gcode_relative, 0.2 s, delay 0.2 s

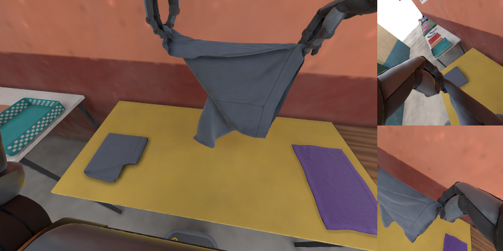R 588 -249 811, 0 16 -99, 100 0 0, 0, tips 18 46 120, 25 59 124, 6 57 124, -13 53 121. L 585 147 840, -1 -1 -100, 0 -100 1, 0, tips 16 -43 122, 24 -58 125, 6 -56 124, -13 -51 121. Base. Head 9 49. Camera 128 11 962, 65 10 -75, 15 -99 0

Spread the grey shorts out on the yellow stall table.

T1 G91 G1 X-4.0 Y4.2 Z-1.5
T2 G91 G1 X-1.6 Y3.5 Z-1.5 A0.0 B0.1 C-2.6 S0.0
